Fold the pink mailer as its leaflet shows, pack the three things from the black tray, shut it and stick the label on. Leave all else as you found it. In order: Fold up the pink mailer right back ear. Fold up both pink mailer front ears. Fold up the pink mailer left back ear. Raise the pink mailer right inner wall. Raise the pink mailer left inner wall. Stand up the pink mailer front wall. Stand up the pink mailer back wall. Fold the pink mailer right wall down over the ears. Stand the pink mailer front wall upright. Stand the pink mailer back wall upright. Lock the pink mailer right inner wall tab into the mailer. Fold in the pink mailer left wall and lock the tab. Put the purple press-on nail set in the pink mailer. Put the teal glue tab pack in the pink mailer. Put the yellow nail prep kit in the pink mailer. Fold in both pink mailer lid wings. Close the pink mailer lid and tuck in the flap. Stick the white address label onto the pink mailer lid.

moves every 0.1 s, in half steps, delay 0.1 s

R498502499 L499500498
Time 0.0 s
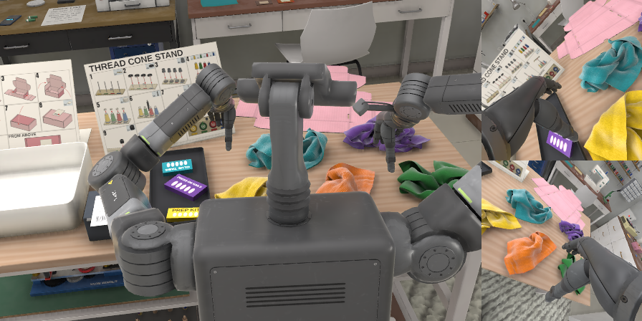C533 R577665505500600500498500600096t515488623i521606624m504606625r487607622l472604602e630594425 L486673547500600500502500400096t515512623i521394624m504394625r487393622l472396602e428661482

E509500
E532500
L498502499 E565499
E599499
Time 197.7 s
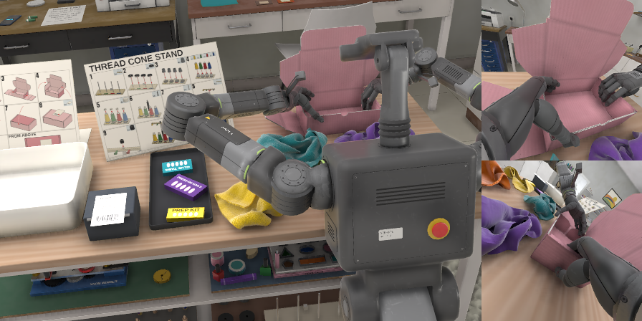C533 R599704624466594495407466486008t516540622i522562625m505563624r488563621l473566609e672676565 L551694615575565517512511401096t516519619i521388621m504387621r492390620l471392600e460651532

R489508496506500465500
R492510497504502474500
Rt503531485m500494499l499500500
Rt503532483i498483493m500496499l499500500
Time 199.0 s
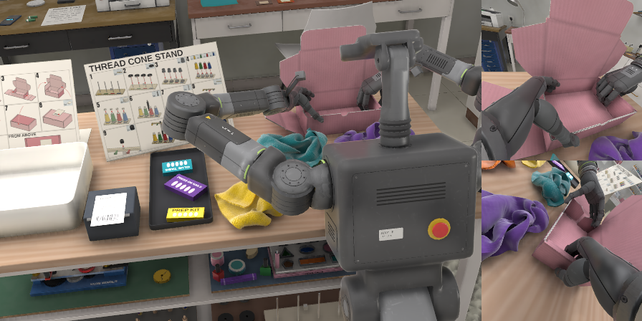C533 R598704624497600500401497485006t515537623i521558624m504559622r488559620l473563609e666666568 L551694615575565517512511401096t516519619i521388621m504387621r492390620l471392600e460651532

R500478498497500516500t500499499i500502499r500503500l500503500e509496495
R498448498498500510500t500499500i500503500m500503500r500503500l500504500e498474500
R500424498t500499499i500502500m500501500l500502500
R504416499t500500499i500499500m500499500
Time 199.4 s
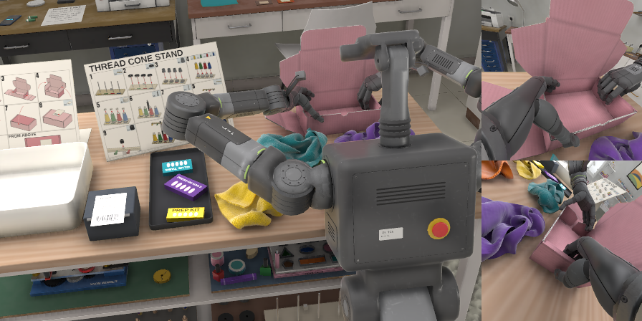C533 R598700624487599498402486485012t515534623i521561624m504562622r488563621l473566609e668667567 L551694615574565517512511401096t516519619i521388621m504387621r492390620l471392600e460651532

R512438500500502500500r500501500
R522476502500506500500t500497501i500500501m500499501
R522508500500506500500t500495502i500503501m500502502r500502501l500501500
R514520500500504500500t500495502i500504501m500503502
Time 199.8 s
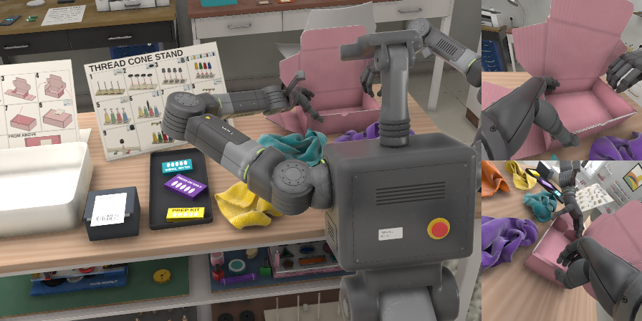C533 R600688624486599498402486487012t515534622i521561624m504561623r488564621l473567609e668661567 L551694615575564517512511401096t516519619i521388621m504387621r492390620l471392600e460651532

R504522499t500496501m500503502
R500524500i500502501m500503501
R500530500i500502501
R500538500i500503501m499504501
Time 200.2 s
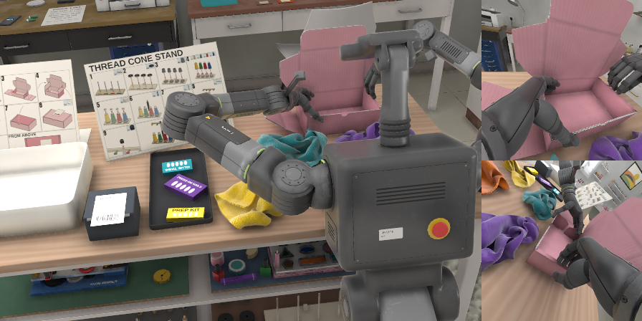C533 R602689624485599499402485489019t515529624i521563624m504563624r488566621l473568609e670663566 L551694615575565517512511401096t516519619i521388621m504387621r492390620l471392600e460651532

R500540500m499504502
Ri500504502m499505502
R502534500i500505502m500506503
R502524500e498492502
